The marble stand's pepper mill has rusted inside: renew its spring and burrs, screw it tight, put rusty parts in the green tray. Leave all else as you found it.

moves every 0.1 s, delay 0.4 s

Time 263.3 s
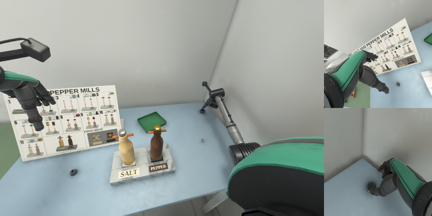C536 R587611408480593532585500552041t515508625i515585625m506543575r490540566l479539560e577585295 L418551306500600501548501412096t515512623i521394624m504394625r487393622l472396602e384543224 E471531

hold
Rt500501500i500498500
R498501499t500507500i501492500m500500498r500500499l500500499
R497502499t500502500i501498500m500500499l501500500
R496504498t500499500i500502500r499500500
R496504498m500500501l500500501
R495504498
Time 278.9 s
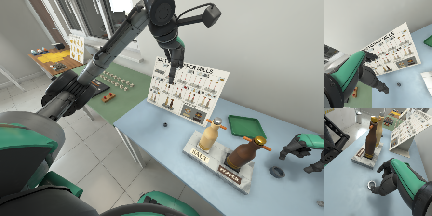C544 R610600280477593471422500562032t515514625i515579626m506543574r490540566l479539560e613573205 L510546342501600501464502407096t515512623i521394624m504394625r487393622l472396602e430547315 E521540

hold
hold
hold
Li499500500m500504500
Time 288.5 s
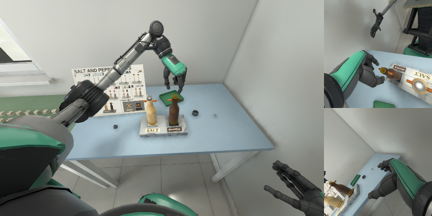C543 R587600271436514576577500564090t515495624i521600626m504599625r488600622l472599605e548583152 L510566347500600500424500565025t515481624i515425626m506456574r490460566l478461560e438553315 E521540

R497500503e519489492 L500500500500502500500
R489500510e510497498 L500500500500507500500e503492503
R479499519 L501499501500514500500e506484505
R468499529 L501500501500522500500e511478506
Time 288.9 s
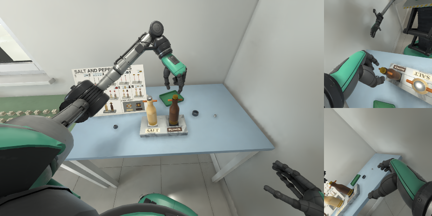C543 R587600271436514576577500564090t515495624i521600626m504599625r488600622l472599605e552580149 L510567347500600500424500565025t515481624i515425626m506456574r490460566l478461560e438553315 E521540

R461500537 L502500501500527500500e518475507
R457499541 L502499502500530500500e522472506
R456499542500501500500 L502500502500530500500e523471505
R455498541501501500500 L502500501500530500500e522466503
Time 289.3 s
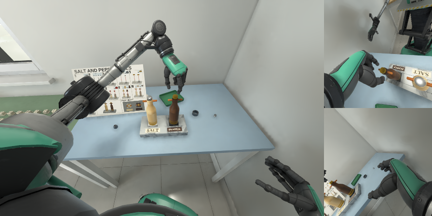C543 R581600276436514576577500564090t515495624i521600626m504599625r488600622l472599605e558578148 L510566347500600500433500574025t515481624i515425626m506456574r490460566l478461560e439550316 E521540

R457500540500501500500 L502500501500528501500e521463500
R458502540 L500499502500522501500e517467498
R458503540 L499500502500514500500e513477499
R456502541 L499500501500507500500
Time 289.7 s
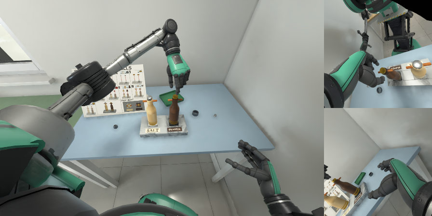C543 R564599293437514576577500564090t515495624i521600626m504599625r488600622l472599605e575581155 L511566347501600500468500595025t515481624i515425626m506456574r490460566l478461560e447539318 E521540

R455500541499500500500
R455500541
R459500537
R468499530
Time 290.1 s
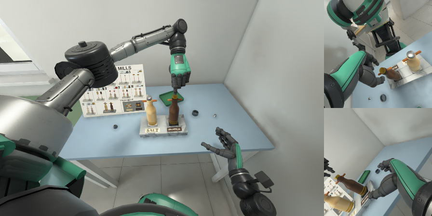C543 R546600309437513577577500563090t515495624i521600626m504599625r488600622l472599605e590587176 L511566348500600500495500600025t515481624i515425626m506456574r490460566l478461560e453527318 E521540

R479499520
R490499509
hold
R500499500
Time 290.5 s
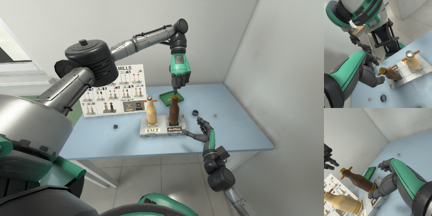C543 R529600324437513577577500563090t515495624i521600626m504599625r488600622l472599605e582598196 L511566348500600500496500600025t515481624i515425626m506456574r490460566l478461560e454526318 E521540

hold
hold
hold
hold
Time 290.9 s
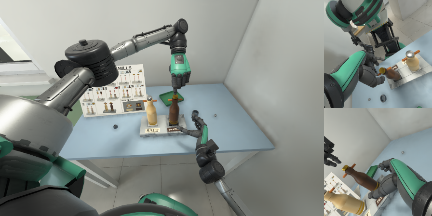C543 R525600328437514577577500563090t515495624i521600626m504599625r488600622l472599605e578601202 L511566348500600500496500600025t515481624i515425626m506456574r490460566l478461560e454526318 E521540

hold
hold
L500499499
R501500500
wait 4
R500498499
R500496499502500500500
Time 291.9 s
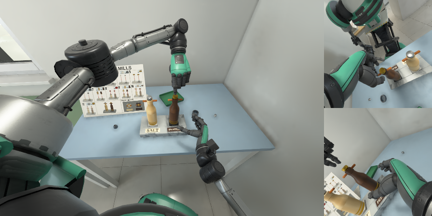C543 R526600328437514577577500563090t515495624i521600626m504599625r488600622l472599605e578601202 L511566348500600500496500600025t515481624i515425626m506456574r490460566l478461560e454526318 E521540

R499492499504500501500
R499489499506500502500e497501498
R498486498507499502500e500500498
R498484498509498502500e501499498
R496481496510497503500e500500497
R495480495511495503500e500500497
